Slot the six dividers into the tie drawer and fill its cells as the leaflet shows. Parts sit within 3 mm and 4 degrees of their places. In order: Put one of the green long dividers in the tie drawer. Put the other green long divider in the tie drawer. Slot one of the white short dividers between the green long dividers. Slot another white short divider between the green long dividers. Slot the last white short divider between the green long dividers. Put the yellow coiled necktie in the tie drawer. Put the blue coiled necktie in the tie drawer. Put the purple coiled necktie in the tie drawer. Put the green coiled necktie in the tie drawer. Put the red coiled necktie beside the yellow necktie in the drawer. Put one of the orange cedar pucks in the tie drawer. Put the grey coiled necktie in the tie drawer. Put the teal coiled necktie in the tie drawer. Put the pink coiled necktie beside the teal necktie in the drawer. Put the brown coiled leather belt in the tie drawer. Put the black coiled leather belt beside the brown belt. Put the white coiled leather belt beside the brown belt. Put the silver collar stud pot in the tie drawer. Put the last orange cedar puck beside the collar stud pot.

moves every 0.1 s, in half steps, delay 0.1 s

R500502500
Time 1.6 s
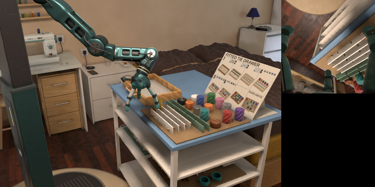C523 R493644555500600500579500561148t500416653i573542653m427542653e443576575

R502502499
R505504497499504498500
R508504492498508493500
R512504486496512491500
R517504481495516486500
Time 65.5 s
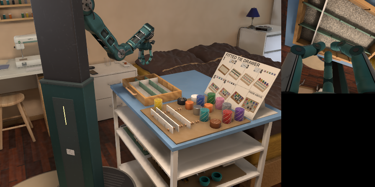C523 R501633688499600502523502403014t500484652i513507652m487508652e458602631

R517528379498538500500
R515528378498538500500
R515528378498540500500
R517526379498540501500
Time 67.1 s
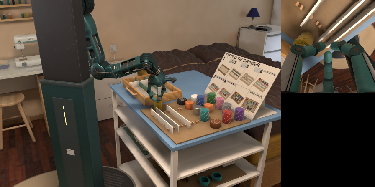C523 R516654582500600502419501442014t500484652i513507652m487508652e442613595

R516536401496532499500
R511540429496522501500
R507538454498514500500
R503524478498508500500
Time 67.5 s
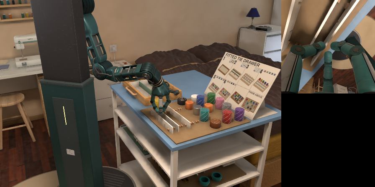C523 R518661566500600501410500456014t500484652i513507652m487508652e444612591

hold
hold
R502502500
R502504500t500497500i503502500m497502500
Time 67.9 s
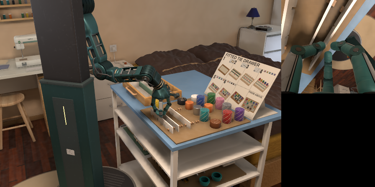C523 R518663564500600500409500459014t500484652i513507652m487508652e445612590

R502514500
R502524500
R502530500
R502530499
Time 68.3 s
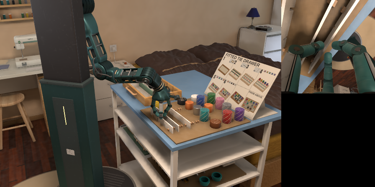C523 R518666564500600500409500459020t500482652i516509652m484509652e445612590

R500524500
R500516500
hold
hold
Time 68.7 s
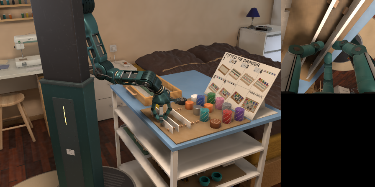C523 R519670564500600500409500458021t500482652i516509652m484509652e445611590

hold
Rt500505500i496498500m503498500
hold
Rt500505500i496498500m503498500
Rt500505500i496497500m504498500
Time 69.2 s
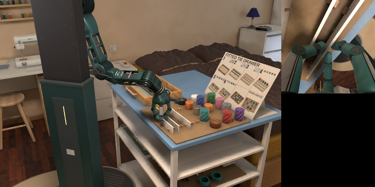C523 R519670564500600500409500458013t500486653i513507653m487508652e445611590

Rt500505500i496497500
Rt500500499i495497500m504498501
Rt500499499i494497499m499500500
Ri493496499
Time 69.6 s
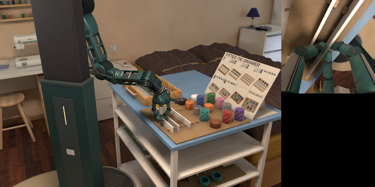C523 R519670564500600500409500458009t500487653i510506654m489506653e445611590

Rt500507497i492495495m508495496
Rt500519490i479488484m522487486
Rt500529482i469482470m532481473
Rt500531479i467481467m531482471
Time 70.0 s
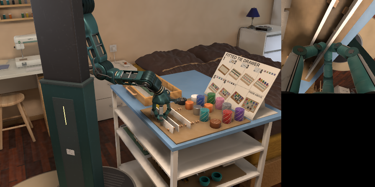C523 R518670564500600500409500459002t500487652i506503652m494503650e445611590

R502488500i468481469
R502462500t500530480
R502436507500496500500
R500416518500492500500
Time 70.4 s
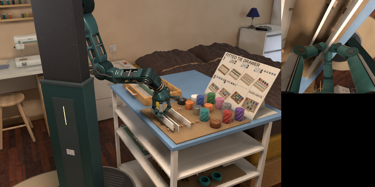C523 R518665564500600500409500458000t500488652i505503651m495503650e445612590

R495418546502484500500
R490440582502472500500
R490466611502460500500
R489486623502456500500
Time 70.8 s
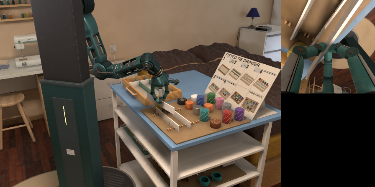C523 R517649577501600500417501444000t500488652i505503651m495503650e445612592

R488498625502456500500
R489502623502456500500
R487504622504456501500
R489504623504456501500
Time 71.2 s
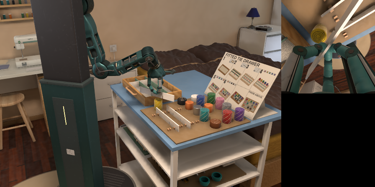C523 R515648604501600501440501420000t500488652i505503651m495503650e442613599

R488504625504454501500
R488502625504454501500
R488502625504456501500
R490504625502456500500
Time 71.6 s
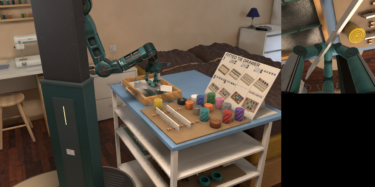C523 R512648631499600502469502405000t500488652i505503651m495503650e444613605

R490504625502456500500
R490502625504454501500
R491502623504454501500
R489504623504456501500
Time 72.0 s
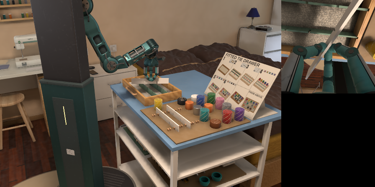C523 R509648657498600502503502400000t500488652i505503651m495503650e451610613

R490508619504458501500
R490512611503462503500
R492520591502468500500
R495528563502478500500
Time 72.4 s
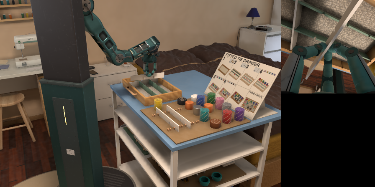C523 R506650684496600502535503406000t500488652i505503651m495503650e461602629

R498524534502488500500
R501512513
hold
hold
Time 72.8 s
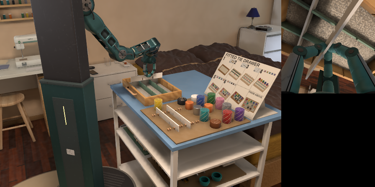C523 R506653688496600502540504408000t500488652i505503651m495503650e462600632

hold
R502512500
R502520500498500500500
R502520500
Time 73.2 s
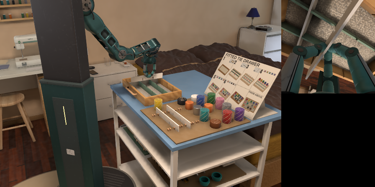C523 R506655688496600502539504408000t500488652i505503651m495503650e462600632

R502514500
R502512500
R502508500
R500506502
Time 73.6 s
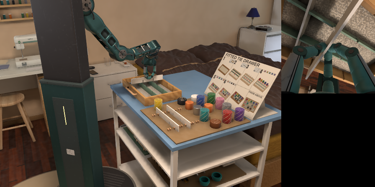C523 R506657688496600502539503408000t500488652i505503651m495503650e463600632

R500506502500498500500
R500506502500496502500
hold
R502504500500498498500
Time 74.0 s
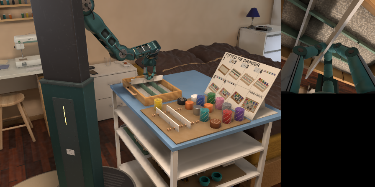C523 R506658688495600501541503409000t500488652i505503651m495503650e463599633

R502508499501500496500m530483472
R502508500
R500508500501500496500
R500506502501500496500
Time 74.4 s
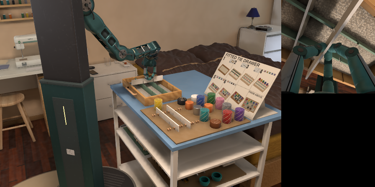C523 R507659688497600502541503409000t500488652i505503651m495503650e463600632

R500504502500502498500
R500504502
R500504502500502498500
R500506500
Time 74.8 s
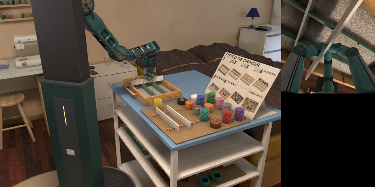C523 R507660689498600502540503408000t500488652i505503651m495503650e462600632

R499508498
hold
hold
hold
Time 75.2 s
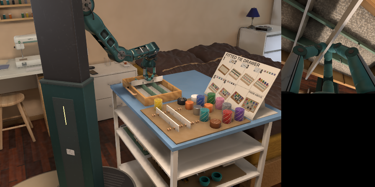C523 R506660688499600502540503408000t500488652i505503651m495503650e461601631

R502504500
R500508500500498498500
R500512500
R498516500
R500514500
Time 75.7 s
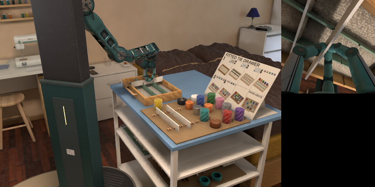C523 R506662688500600503540502409000t500488652i505503651m495503650e461601631

R502514500
R502514500
R500514500
R500514500
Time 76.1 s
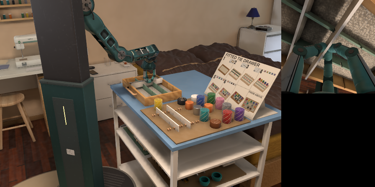C523 R506664688500600503540502409000t500488652i505503651m495503650e461601631

R500514500
R500514500
R500514500
R500514500
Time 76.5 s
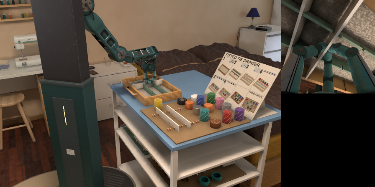C523 R506667688500600503540502409000t500488652i505503651m495503650e461601632

R502514500
R502514500
R500512500
hold
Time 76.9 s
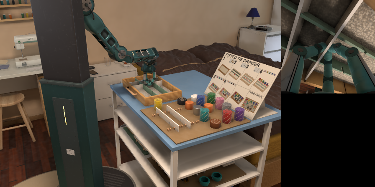C523 R506669688500600503541502409000t500488652i505503651m495503650e462600632

hold
R502504500
hold
hold
hold
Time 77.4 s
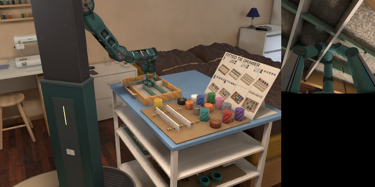C523 R506669688500600503540502409000t500488652i505503651m495503650e462600632

R500502500
hold
Ri469482469m529483472
hold
Rt500525485i475485477m524486479
Rt500510495i491495493m509495493
Rt500499500i502501500m498501500
R502504500t500499500i503502500m497502500
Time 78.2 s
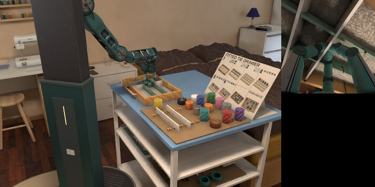C523 R506669688500600503540502409000t500487652i506503651m494503650e462600632

Rt500499500i504502500m496502500
Rt500499499i503502500m496502500
Rt500498499
Rm499501500
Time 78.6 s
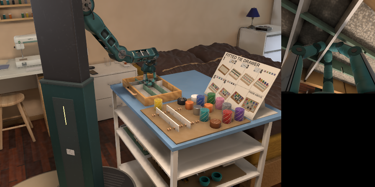C523 R507669688500600503541502409009t500485653i510506651m490506650e462600632

R500500500
R500480500t500501500i503502500m498501501
R500456498i503502501m498501502
R509450469500512500500t500501501m497502502
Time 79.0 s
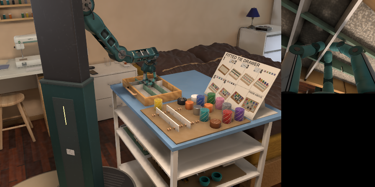C523 R506667688500600503541502409012t500483652i511506651m489506650e461600632

R520456433500528500500
R527472404500540500500
R533488389500544500500m500500501
R535500383498546501500
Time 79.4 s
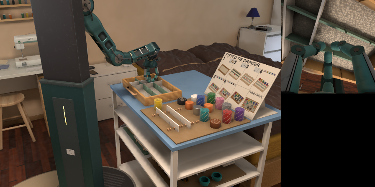C523 R510657676501600503524503403015t500484653i513508652m486508652e457605623

R536502385498548501500
R536504385498548500500
R534504385498546500500
R535504383498546501500
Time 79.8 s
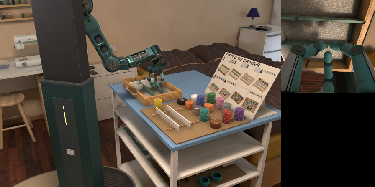C523 R518657651501600503489503401015t500484653i513508652m486508653e453609612

R536502383498548501500
R536502385498548500500
R534504385498546500500
R534504385498546500500
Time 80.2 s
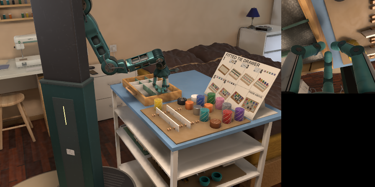C523 R526657626501600502455502411015t500484653i513508652m486508653e452610605

R536502385498546501500
R536504383498548501500
R536506385498548500500
R532512394498542500500
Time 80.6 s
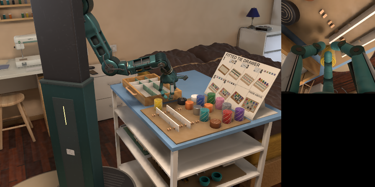C523 R533657600500600501427501432015t500484653i513508652m486508653e455609598

R529518406498538500500
R521526431498528500500
R513530456498518500500
R507522479498508500500
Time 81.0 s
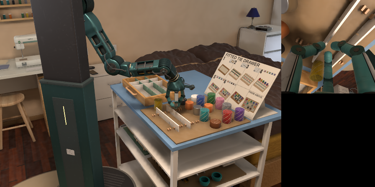C523 R539661580500600501411501455015t500484653i513508652m486508653e460606591

hold
hold
R500502500
hold
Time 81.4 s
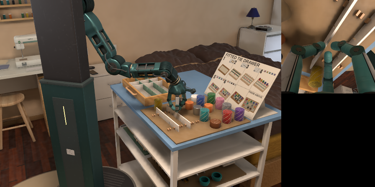C523 R540663578500600500409500458015t500484653i513508652m486508653e461605590

hold
hold
R502504500
hold
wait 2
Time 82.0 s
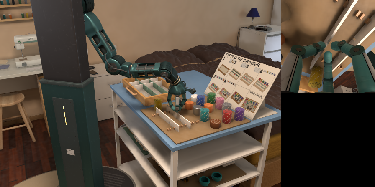C523 R540663578500600500409500458015t500484653i513508652m486508653e461605590

R500512498500502500500t500497500i503501500m498501500
R499524498
R498530500m498501500
R500530500
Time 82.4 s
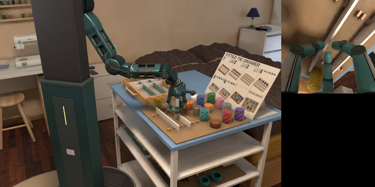C523 R540666577500600500409500459019t500482653i515509652m485509653e461605590

R502524500
R502514500
R500508500
hold
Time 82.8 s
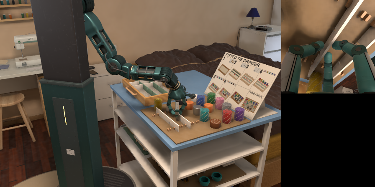C523 R540670577500600500409500459021t500481653i516509652m484509653e462605590

hold
hold
Rt500504500i498499500m503498500
Rt500506500i496498500m505497500
Rt500506500
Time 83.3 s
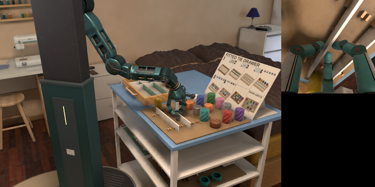C523 R540670577500600500409500459018t500484653i515509652m486508653e462605590

Rt500506500i496498500m505497500
Rt500502499i496498500m505497499
Rt500500499i496497500m506497499
Ri500500499m506496499
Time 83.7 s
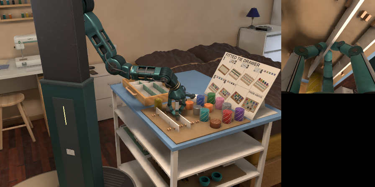C523 R540670577500600500409500459009t500487653i511506653m490506653e462605590

Rt500508497i494496497m507496496
Rt500520489i480489486m519489485
Rt500529482i470482474m531482471
R500498500t500531478i470483472m533481468
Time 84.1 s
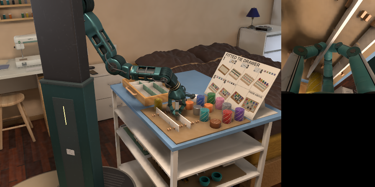C523 R540670577500600500409500459001t500488653i506504650m494503651e462605590

R500474500t500531479i470483472m532482469
R500446502500498500500i471483473
R498420510502486500500
R495408521501472502500
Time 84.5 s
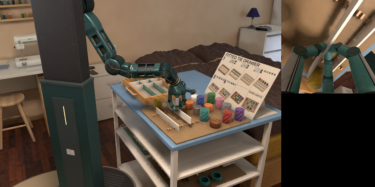C523 R540662578501600500410501457000t500488652i506503650m495503651e461605590

R492424535500450502500
R488450549500432500500
R489470555502422500500
R493482556501420502500
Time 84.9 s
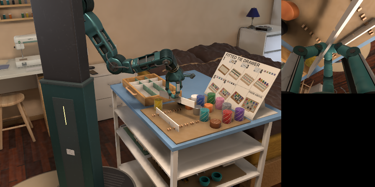C523 R538647586501600500433501426000t500488652i506503650m495503651e463604591

R503492554501420502500
R516498551502422500500
R538500546500422498500
R557502547499422494500
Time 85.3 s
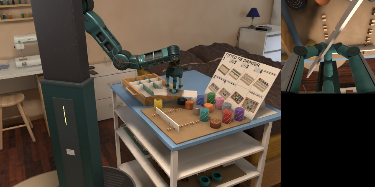C523 R539645597501600500486500401000t500488652i506503650m495503651e471600592

R566504551497424489500
R565506555496424485500
R553506560493426480500
R540506565491426477500
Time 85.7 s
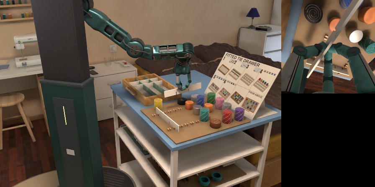C523 R553646608510600500542496409000t500488652i506503650m495503651e488585597

R522508571491426477500
R511508575491426479500
R500510578488426483500
R493508581485426484500
